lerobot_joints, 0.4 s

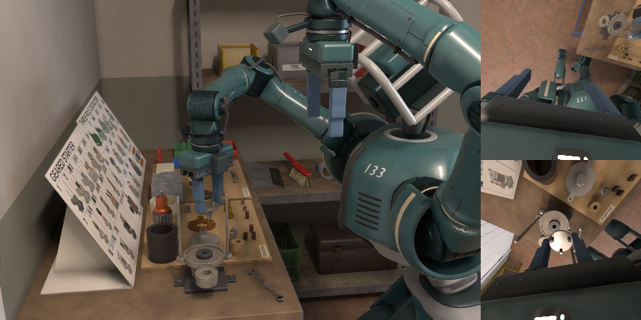R joints 125 25 -107 97 -58 86 -65, 426 -72 178, 0 0 -100, -75 -66 0, 42. L joints 170 37 -117 93 -27 114 -125, 263 188 417, 0 0 -100, 0 -100 0, 110. Torso joints 255. Base. Camera 502 987 625, -13 -94 -32, -99 14 -1
{"right_j1.pos": 125.5, "right_j2.pos": 24.6, "right_j3.pos": -106.7, "right_j4.pos": 96.5, "right_j5.pos": -58.2, "right_j6.pos": 86.3, "right_j7.pos": -65.1, "right_grip.pos": 38, "left_j1.pos": 170.3, "left_j2.pos": 36.8, "left_j3.pos": -116.5, "left_j4.pos": 92.7, "left_j5.pos": -27.0, "left_j6.pos": 114.3, "left_j7.pos": -125.0, "left_grip.pos": 100, "t1.pos": 255.5, "forward.pos": 0.0, "left.pos": 0.0, "turn_left.pos": 0.0}

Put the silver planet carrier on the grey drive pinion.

{"right_j1.pos": 120.8, "right_j2.pos": 21.4, "right_j3.pos": -110.5, "right_j4.pos": 96.3, "right_j5.pos": -62.3, "right_j6.pos": 79.5, "right_j7.pos": -64.0, "right_grip.pos": 33, "left_j1.pos": 170.3, "left_j2.pos": 36.8, "left_j3.pos": -116.5, "left_j4.pos": 92.6, "left_j5.pos": -27.0, "left_j6.pos": 114.4, "left_j7.pos": -125.1, "left_grip.pos": 100, "t1.pos": 255.1, "forward.pos": -0.2, "left.pos": -0.1, "turn_left.pos": 0.0}
